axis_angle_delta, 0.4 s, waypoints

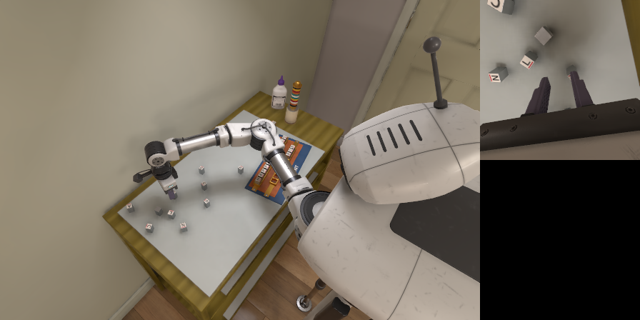R 765 135 90, 0 0 -100, 96 -29 0, 34. Base. Camera 198 423 967, 40 -51 -76, -78 -63 1

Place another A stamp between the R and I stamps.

position: 10.3 12.5 -1.7; rotation: 0.02 -0.05 -1.00 11.8
base: 0.0 0.0 0.0
